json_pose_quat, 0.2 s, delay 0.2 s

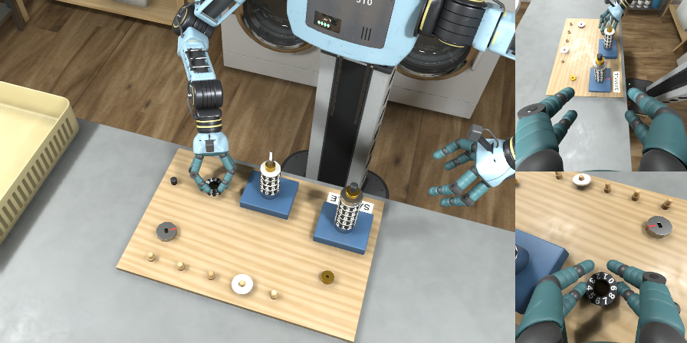R 496 -154 39, 56 34 -75, 53 -85 0, 16, tips 19 -16 129, 19 15 128, -19 29 131, -19 -28 131. L 425 319 279, 11 -65 -75, -99 -17 0, 71, tips 19 44 131, 19 -44 131, -19 -44 131, -19 44 131. Camera 1116 266 1111, -53 -26 -81, -44 90 0
{"right": {"position": [0.496, -0.154, 0.039], "rotation": [0.094, -0.901, -0.257, -0.337], "gripper": 0.016, "thumb": [0.019, -0.016, 0.129], "index": [0.019, 0.015, 0.128], "middle": [-0.019, 0.029, 0.131], "ring": [-0.019, -0.028, 0.131]}, "left": {"position": [0.425, 0.319, 0.279], "rotation": [0.225, 0.716, -0.604, 0.269], "gripper": 0.071, "thumb": [0.019, 0.044, 0.131], "index": [0.019, -0.044, 0.131], "middle": [-0.019, -0.044, 0.131], "ring": [-0.019, 0.044, 0.131]}}

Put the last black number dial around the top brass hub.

{"right": {"position": [0.495, -0.153, 0.065], "rotation": [0.106, -0.891, -0.289, -0.333], "gripper": 0.034, "thumb": [0.019, -0.026, 0.131], "index": [0.019, 0.026, 0.131], "middle": [-0.019, 0.023, 0.131], "ring": [-0.019, -0.024, 0.131]}, "left": {"gripper": 0.072, "index": [0.019, -0.044, 0.130], "middle": [-0.019, -0.043, 0.132], "ring": [-0.019, 0.043, 0.132]}}
